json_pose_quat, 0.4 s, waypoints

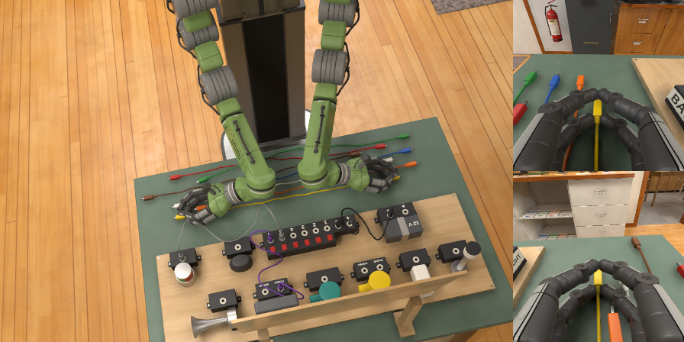R 471 -346 28, -3 -91 -41, -100 3 0, 0, tips 18 -6 147, 18 8 147, -18 9 148, -18 -11 148. L 489 261 28, 2 91 -41, 100 -3 0, 0, tips 18 6 147, 18 -7 147, -18 -13 148, -18 10 148. Base. Camera 1219 -164 1496, -49 3 -87, 19 98 -8
{"right": {"position": [0.471, -0.346, 0.028], "rotation": [0.391, 0.582, -0.603, 0.380], "gripper": 0.000, "thumb": [0.018, -0.006, 0.147], "index": [0.018, 0.008, 0.147], "middle": [-0.018, 0.009, 0.148], "ring": [-0.018, -0.011, 0.148]}, "left": {"position": [0.489, 0.261, 0.028], "rotation": [0.381, -0.601, -0.585, -0.389], "gripper": 0.000, "thumb": [0.018, 0.006, 0.147], "index": [0.018, -0.007, 0.147], "middle": [-0.018, -0.013, 0.148], "ring": [-0.018, 0.010, 0.148]}, "base": [0.000, 0.000, 0.000]}

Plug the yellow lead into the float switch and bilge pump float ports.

{"right": {"position": [0.473, -0.342, 0.042], "rotation": [0.389, 0.584, -0.604, 0.379], "thumb": [0.018, 0.029, 0.121], "index": [0.018, -0.038, 0.108], "middle": [-0.018, -0.040, 0.106], "ring": [-0.018, 0.038, 0.108]}, "left": {"position": [0.489, 0.257, 0.039], "rotation": [0.378, -0.604, -0.586, -0.387], "thumb": [0.018, -0.002, 0.143], "index": [0.018, 0.004, 0.142], "middle": [-0.018, 0.003, 0.142], "ring": [-0.018, -0.004, 0.142]}}
